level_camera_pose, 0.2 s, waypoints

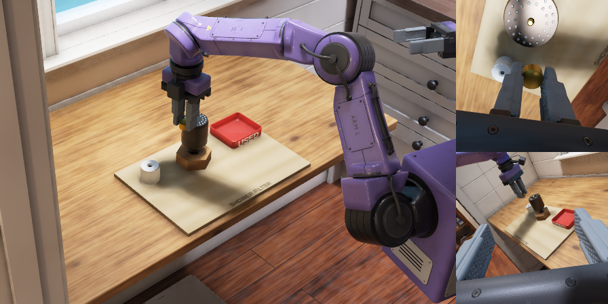R 445 806 1514, -98 10 -14, -11 26 96, 94. L -43 936 1352, 0 100 1, 83 1 -56, 24. Base. Camera 1095, 3 60 80, 100 -5 0
R611701628402510486489526596094 L489734588500600501583501444024 B500500500

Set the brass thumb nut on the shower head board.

L488749567500600500583500444013
